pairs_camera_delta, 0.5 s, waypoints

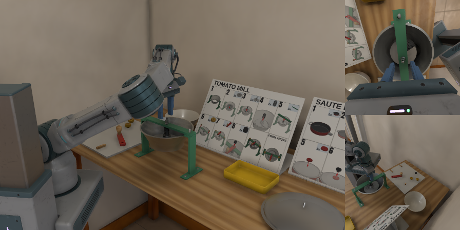R -26 -5 1266, 1 93 36, -67 27 -69, 43. Camera 656, 0 -93 -36

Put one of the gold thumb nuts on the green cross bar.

position x=-60 y=-58 z=+89 rotation rx=-0.1 ry=-2.3 rz=-0.6
